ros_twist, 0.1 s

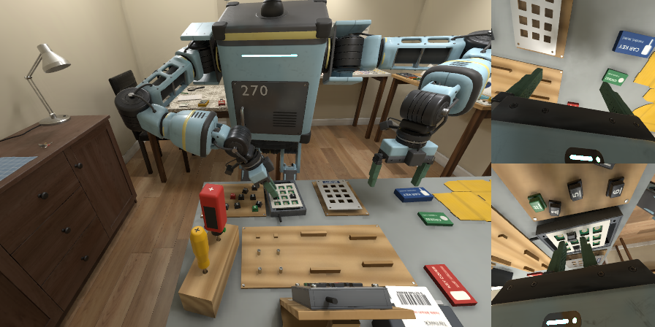R 333 40 50, -10 50 -86, -98 -22 -1, 26. L 345 370 127, 1 -1 -100, -17 99 -1, 110. Base. Camera 901 62 510, -83 -16 -53, -17 98 -3

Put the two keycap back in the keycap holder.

right_twist: {linear: {x: 0.003, y: 0.004, z: -0.025}, angular: {x: -0.09, y: 0.02, z: 0.04}}
right_gripper: {position: 0.026}
left_twist: {linear: {x: 0.000, y: 0.000, z: 0.000}, angular: {x: 0.00, y: 0.00, z: 0.00}}
left_gripper: {position: 0.110}
cmd_vel: {linear: {x: 0.000, y: 0.000}, angular: {z: 0.00}}
